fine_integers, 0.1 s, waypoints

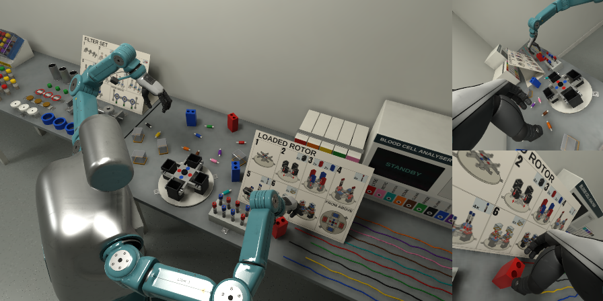R 617 -252 114, 0 0 -100, 100 5 0, 55, tips 15 12 124, 21 82 125, 4 81 125. L 388 305 277, 0 -1 -100, -69 73 -1, 47, tips 15 -16 124, 21 -78 125, 4 -78 126. Base. Camera 175 -684 1092, 31 60 -74, 89 -46 0
61676,-25236,11369,21666,22738,76,5478,1456,1175,12390,2108,8170,12522,416,8136,12482,38771,30458,27671,11615,-29124,133,4696,1480,-1580,12436,2083,-7765,12536,396,-7787,12571,0,0,0

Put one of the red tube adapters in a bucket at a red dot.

61617,-25253,11421,21663,22731,89,5492,1464,1137,12392,2103,8193,12523,417,8158,12486,39886,35919,30541,17096,-26349,18,4787,1461,-1576,12437,2080,-7771,12533,400,-7793,12567,12,0,-1
